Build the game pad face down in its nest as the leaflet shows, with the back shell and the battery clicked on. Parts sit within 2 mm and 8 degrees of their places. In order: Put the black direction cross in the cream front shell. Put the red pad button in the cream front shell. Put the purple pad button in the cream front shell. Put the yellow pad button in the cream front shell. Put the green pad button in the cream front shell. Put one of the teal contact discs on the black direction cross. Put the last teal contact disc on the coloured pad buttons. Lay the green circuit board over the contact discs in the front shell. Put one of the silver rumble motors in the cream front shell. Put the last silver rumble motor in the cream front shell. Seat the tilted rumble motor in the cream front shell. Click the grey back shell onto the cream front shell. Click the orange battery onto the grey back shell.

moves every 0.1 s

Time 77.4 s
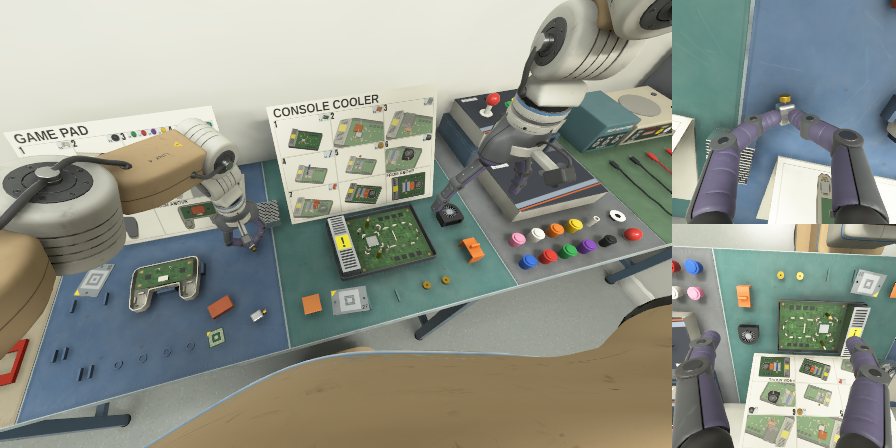C557 R558587324500600500403500475126t500426646i500574647e601492300 L444644335500600500415500448006t500512645i500490645e429550288

L469476478499504500500t500490496i500511496
L457482472499506500500e439484491
L451491468499507501500i500512495e444488486
L448496466499508501500
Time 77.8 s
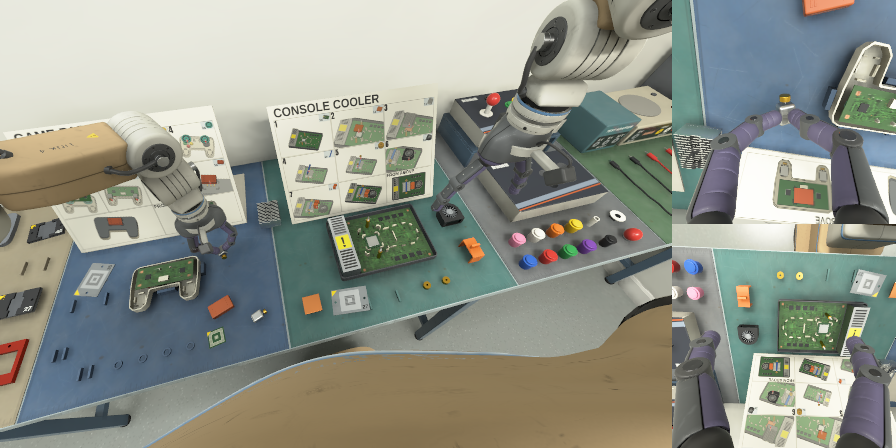C557 R558587324500600500403500475126t500426646i500574647e602492300 L427637325498600500411499455005t500512646i500490645e403543284

L449498466499508501500
L449499467499508501500
L449500467499508501500
L449500467499508501500
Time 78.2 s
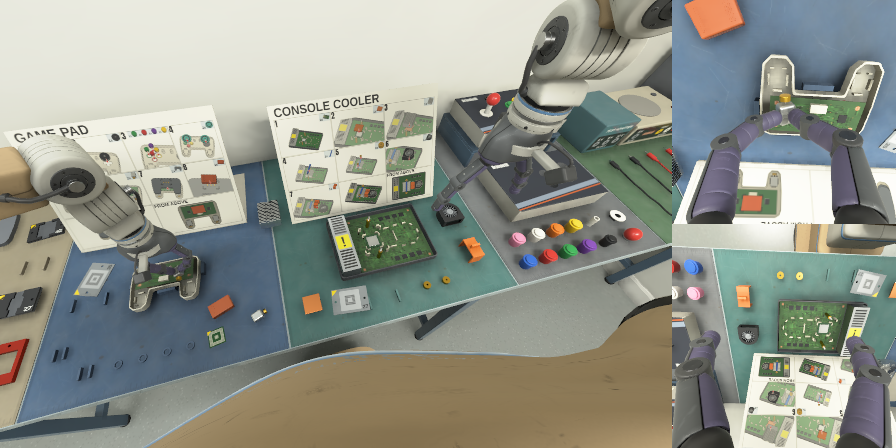C557 R559587325500600500403500475126t500426646i500574647e602492300 L405637311497600500406497466005t500512646i500491645e382541272

L450500468499507501500
L459504473499504501500
L470507480499503501500e487499483
L483505488
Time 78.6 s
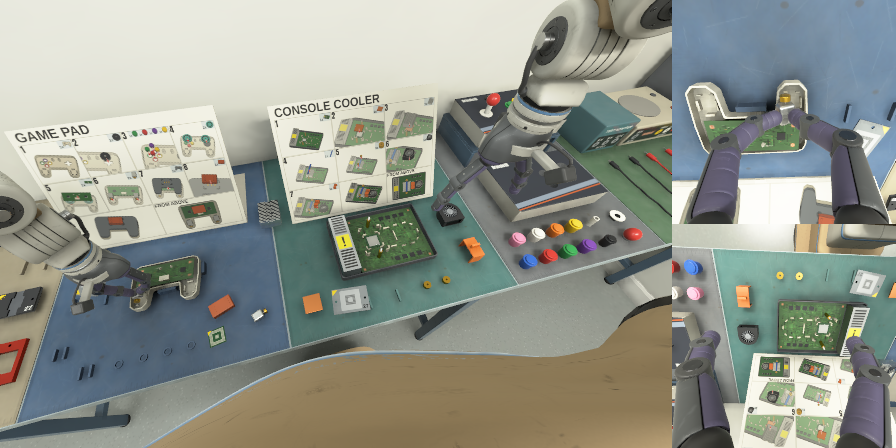C557 R559587325500600500403500475126t500426646i500574647e602492301 L388639300496600499404496474005t500512646i500491645e371541260

hold
hold
hold
L501498499
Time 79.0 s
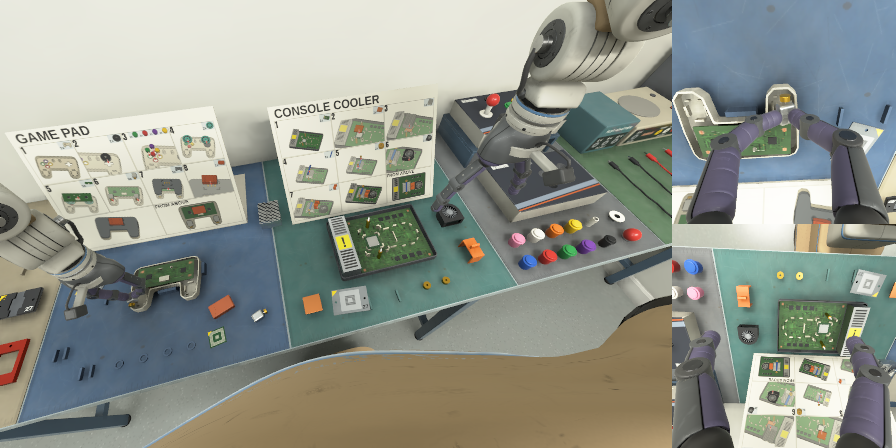C557 R559587325500600500403500475126t500426646i500574647e602492301 L386640299496600499404495474005t500512646i500491645e370541259

hold
L501498500
L502499501
L502499501
hold
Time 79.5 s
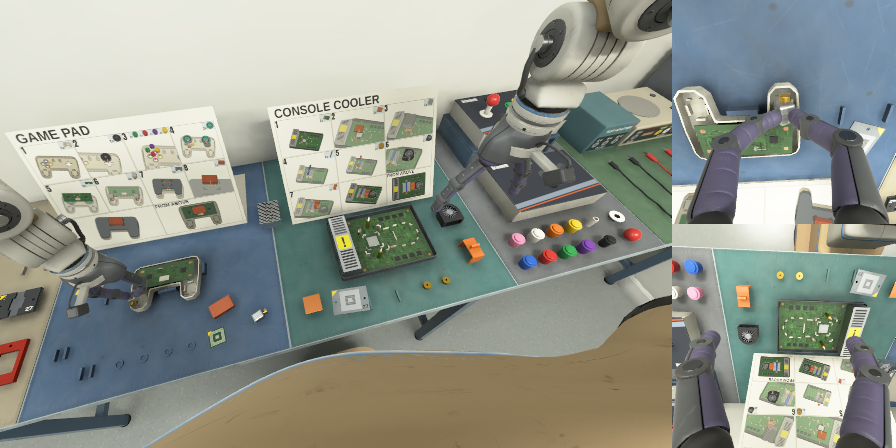C557 R559587325500600500403500475126t500426646i500574647e602492301 L386640300496600499404495474005t500512646i500491645e371541260

hold
hold
L501503499
L501508499
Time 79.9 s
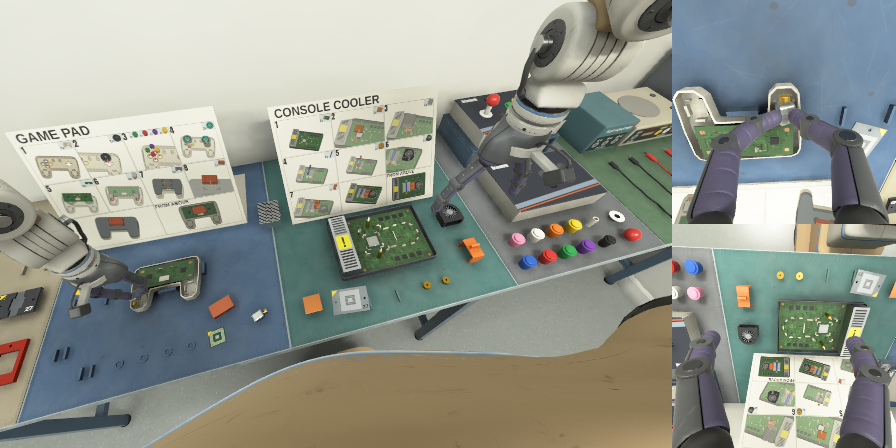C557 R559587325500600500403500475126t500426646i500574647e602492301 L387642300496600499404495474005t500512646i500491645e371541260

L501508499
L501506499501501500500
L500505499
L500504498
